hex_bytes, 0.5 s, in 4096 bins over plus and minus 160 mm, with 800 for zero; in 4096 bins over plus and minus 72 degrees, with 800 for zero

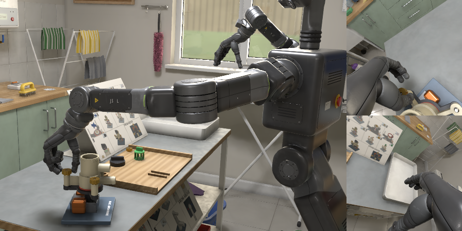R 236 170 1681, 0 100 0, -79 0 61, 96, tips 15 -12 123, 21 106 124, 4 106 125, -13 107 122, -28 104 102. L -284 414 1053, 14 99 0, 96 -14 -24, 32, tips 15 -24 124, 24 -71 125, 6 -70 125, -10 -41 66, -22 -40 59. Base. Camera 539, 1 23 97, 100 -4 0

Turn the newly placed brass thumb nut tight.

8038007FF8008008000008008008008008008008008008008008008008008008007828537E8800800800D237FA7B580180085F801800876801800800800800800800800800800
